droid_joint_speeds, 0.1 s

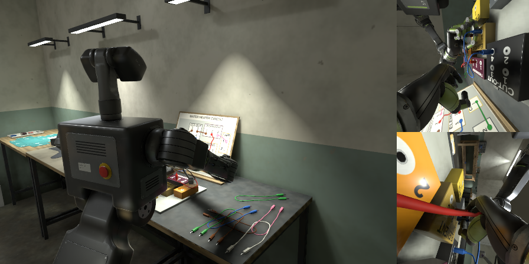R joints 61 8 -80 69 125 -57 -140, 420 175 59, 21 77 -60, -93 34 11, 0, tips 15 36 105, 18 57 109, 7 45 63, -10 43 56, -22 42 51. L joints 61 31 -42 48 116 -93 -146, 586 175 125, 45 -65 -62, 76 64 -12, 12, tips 18 -28 107, 17 -66 107, 7 -44 74, -10 -40 66, -21 -39 60. Torso joints 405. Base. Camera -566 -607 564, 87 46 -21, 46 -89 -4

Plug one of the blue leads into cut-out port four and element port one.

[0.06, 0.04, 0.02, 0.11, -0.01, 0.01, 0.11, 1.00, 0.000, 0.000, 0.000, 0.000, 0.000, 0.000, 0.000, 0.000, 0.000, 0.000, 0.000, 0.000, 0.000, 0.000, 0.000, -0.01, 0.01, 0.00, 0.02, 0.00, 0.01, 0.01, 0.87, 0.000, 0.000, 0.000, 0.000, 0.000, 0.000, 0.000, 0.000, 0.000, 0.000, 0.000, 0.000, 0.000, 0.000, 0.000, 0.000, 0.000, 0.000, 0.00]
